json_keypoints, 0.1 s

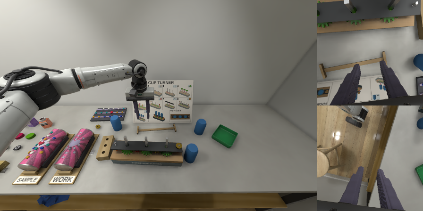R 270 -351 329, 0 0 -100, 96 28 0, 30. L 559 168 169, 0 0 -100, -20 98 0, 44. Base. Head 10 38. Camera 155 14 571, 78 13 -61, 17 -99 0
{"right": {"points": [269.9, -350.4, 448.7, 245.4, -357.6, 328.8, 293.6, -343.5, 328.6]}, "left": {"points": [559.8, 168.6, 288.5, 553.2, 199.8, 168.5, 565.7, 137.2, 168.5]}, "base": [0.0, 0.0, 0.000], "head": [0.167, 0.662]}

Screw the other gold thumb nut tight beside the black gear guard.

{"right": {"points": [270.0, -350.4, 448.8, 245.5, -357.6, 328.9, 293.7, -343.6, 328.7]}, "left": {"points": [579.8, 215.7, 288.3, 567.8, 245.1, 168.3, 592.0, 186.0, 168.4]}, "head": [0.164, 0.662]}
